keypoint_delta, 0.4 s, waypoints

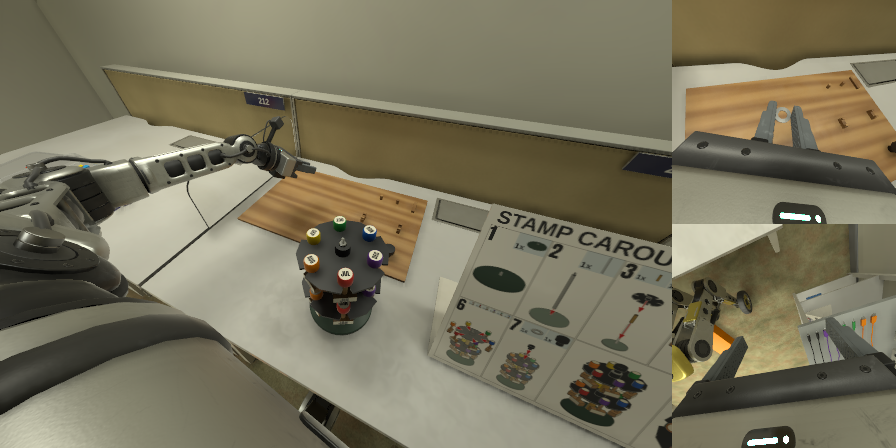R 496 199 -365, 0 100 0, 85 0 -52, 110. L -81 349 592, 65 54 54, 63 0 -77, 21. Base. Head 31 45. Camera 481, 0 70 71, 100 0 0

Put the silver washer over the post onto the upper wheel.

R500500500 L510444421522501414558501422 E499500
